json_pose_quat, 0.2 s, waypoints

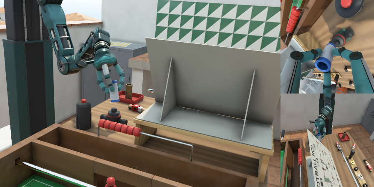R 585 -79 154, 49 -7 -87, -50 79 -35, 29, tips 0 -23 151, 19 11 151, -20 11 151. Camera 1301 -855 480, -57 76 -31, 79 61 6
{"arm": {"position": [0.585, -0.079, 0.154], "rotation": [0.229, -0.302, 0.918, -0.113], "gripper": 0.029, "thumb": [0.000, -0.023, 0.151], "index": [0.019, 0.011, 0.151], "middle": [-0.020, 0.011, 0.151]}}

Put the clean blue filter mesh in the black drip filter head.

{"arm": {"position": [0.584, -0.078, 0.144], "rotation": [0.231, -0.302, 0.918, -0.115], "gripper": 0.014, "thumb": [0.000, -0.019, 0.150], "index": [0.018, 0.012, 0.151], "middle": [-0.015, 0.005, 0.148]}}
